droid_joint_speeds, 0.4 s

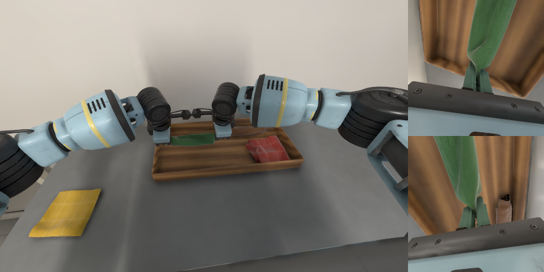R joints 111 26 -98 88 76 -74 -25, 586 -114 85, 28 1 -96, 96 0 28, 5. L joints 101 21 -84 85 66 -85 -26, 585 80 85, 28 0 -96, -96 0 -28, 4. Torso joints 454. Base. Head -7 45. Camera 166 -10 513, 71 -9 -70, -12 -99 0

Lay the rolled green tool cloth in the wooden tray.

[-0.11, -0.15, -0.01, -0.39, -0.10, 0.16, -0.18, 0.96, -0.07, -0.14, -0.02, -0.39, -0.12, 0.21, -0.20, 0.96, 0.000, 0.000, 0.000, 0.000, 0.00, 0.00]
